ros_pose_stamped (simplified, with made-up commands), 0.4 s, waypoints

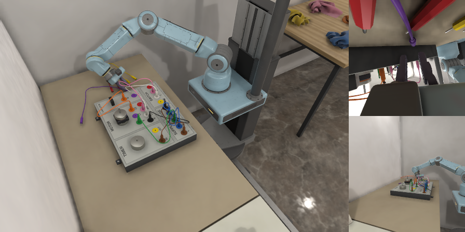R 546 -146 42, -47 54 -70, -77 -63 3, 23. Base. Camera 797 848 918, -32 -59 -74, -87 49 -2
pose: {position: {x: 0.5465, y: -0.1458, z: 0.0423}, orientation: {x: -0.830, y: 0.399, z: 0.357, w: 0.152}}
gripper: {position: 0.0228}
base: {forward: 0.0000, left: 0.0000, turn_left: 0.000}

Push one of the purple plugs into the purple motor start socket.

pose: {position: {x: 0.5421, y: -0.1524, z: 0.0219}, orientation: {x: -0.847, y: 0.375, z: 0.344, w: 0.155}}
base: {forward: 0.0000, left: -0.0003, turn_left: -0.001}
